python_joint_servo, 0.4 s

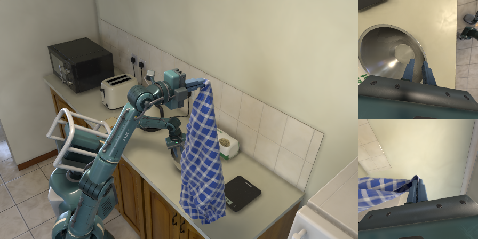R joints 161 7 -118 27 143 -57 -89, 482 -72 844, 87 49 -4, 3 2 100, 2. L joints 79 69 -64 105 83 -100 -45, 458 366 171, 16 3 -99, -97 -19 -17, 21. Torso joints 433. Camera 351 -957 1321, 6 82 -57, 100 -6 2
right.servo_j([2.818, 0.117, -2.052, 0.476, 2.496, -0.991, -1.551])
right.gripper.move(0.002)
left.servo_j([1.387, 1.200, -1.125, 1.839, 1.453, -1.737, -0.782])
left.gripper.move(0.021)
torso.move(0.433)

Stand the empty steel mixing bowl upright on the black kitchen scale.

right.servo_j([2.818, 0.117, -2.052, 0.475, 2.496, -0.992, -1.552])
right.gripper.move(0.000)
left.gripper.move(0.051)
